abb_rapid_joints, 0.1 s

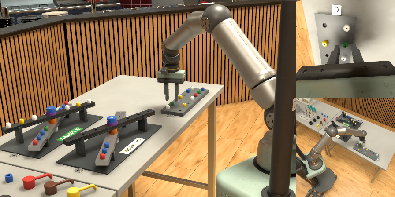R joints -4 41 -13 80 10 60 40, 643 -53 850, 0 0 -100, 79 62 0, 30. Torso joints 409. Base. Camera -646 965 1422, 78 -54 -33, -58 -81 -4
MoveAbsJ [-3.5,41.3,-13.5,79.9,10.3,60.0,40.1], vmax, fine, tool0;
g_MoveTo 30.0;
Set_torso [409.4];
Set_base [0.0,0.0,0.0];

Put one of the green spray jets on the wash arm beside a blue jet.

MoveAbsJ [-3.4,41.9,-13.3,80.6,10.5,58.6,39.9], vmax, fine, tool0;
